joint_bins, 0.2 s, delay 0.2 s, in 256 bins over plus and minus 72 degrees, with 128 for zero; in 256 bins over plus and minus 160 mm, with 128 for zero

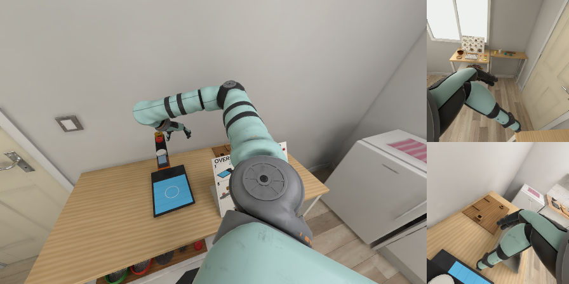R joints 83 78 -87 97 128 -138 -139, 444 -460 343, 25 -18 -95, -62 -78 -1, 77, tips 12 -6 105, 18 85 106, 3 84 106. L joints 10 144 11 120 -97 57 -59, 433 301 602, 64 -40 -65, -43 -89 13, 81, tips 13 10 103, 18 -89 104, 3 -89 105. Torso joints 424. Base. Head -60 37. Camera 37 -77 721, 40 -69 -60, -87 -50 0

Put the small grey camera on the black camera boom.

128 128 128 129 128 128 128 252 128 128 128 128 128 128 128 128 128 128 128 128 128 128 128 128 255 128 128 128 128 128 128 128 128 128 128 128 128 128 128 128
